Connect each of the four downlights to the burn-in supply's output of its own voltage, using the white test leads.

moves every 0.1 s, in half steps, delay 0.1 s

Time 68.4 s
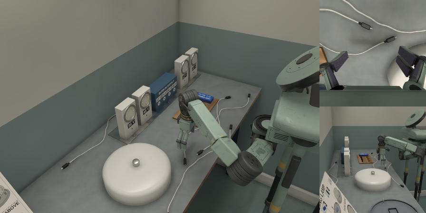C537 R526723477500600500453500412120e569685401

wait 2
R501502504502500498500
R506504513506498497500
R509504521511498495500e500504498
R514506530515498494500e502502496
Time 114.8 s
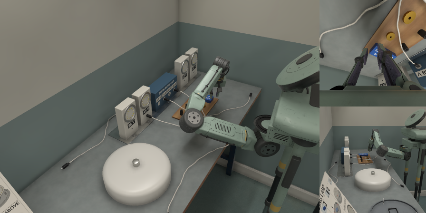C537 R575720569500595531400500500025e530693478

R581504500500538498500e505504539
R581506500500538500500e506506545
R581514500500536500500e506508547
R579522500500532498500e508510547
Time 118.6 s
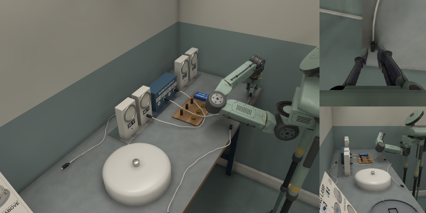C537 R638733593513595528409500542025e565699518

R500520500
R500510500
R498504500
hold
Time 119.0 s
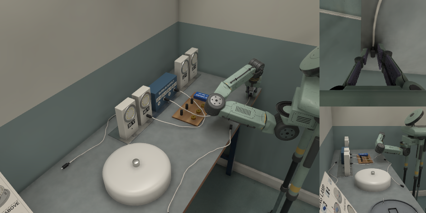C537 R638738593513595528409500542025e564702518

R500500500
R500500500500500498475
hold
hold
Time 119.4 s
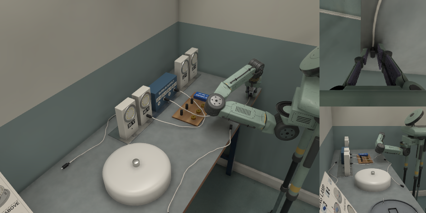C537 R638738593513595528409500542025e564702518

hold
hold
hold
hold
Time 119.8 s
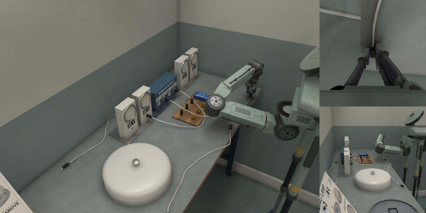C537 R638738593513595528409500542013e564703518

hold
hold
hold
R500482500e506482501
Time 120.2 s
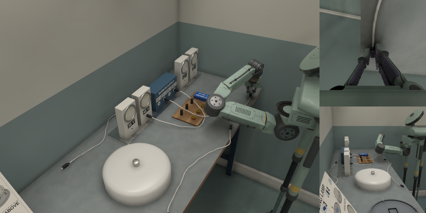C537 R638738593513595528409500542013e564703518

R500462500
R492434503500496500500
R483416506500490500500
R467402510500482500500
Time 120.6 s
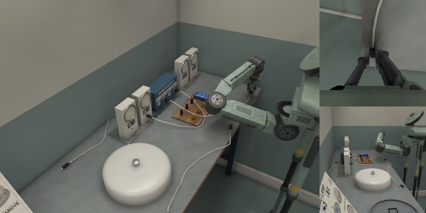C537 R638731593513595529409500541013e565699518

R454402514500474500500e514444484
R437406518504468499500e513446473
R427412521508466499500
R418420524512466499500
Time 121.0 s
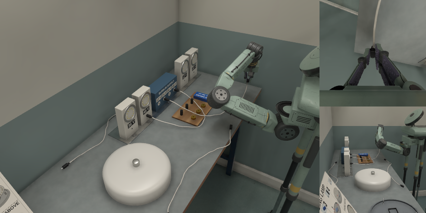C537 R629711596508595531403501525013e568688515

R414424528514466500500
R412428527518464500500e506474468
R410428527520464500500e506474467
R410430529520464502500e509474473
